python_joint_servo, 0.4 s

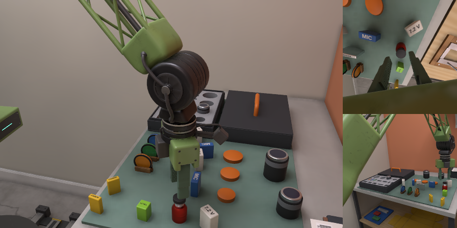R joints 14 40 97 1 42 -39, 864 -197 912, 0 1 -100, 41 -91 -1, 44. Torso joints 586. Base. Camera 940 -691 1332, -16 88 -44, 98 18 -1
arm.servo_j([0.242, 0.705, 1.696, 0.011, 0.740, -0.674])
arm.gripper.move(0.044)
torso.move(0.586)
base.move(0.000, 0.000, 0.000)

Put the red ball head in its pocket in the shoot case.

arm.servo_j([0.246, 0.718, 1.701, 0.006, 0.720, -0.673])
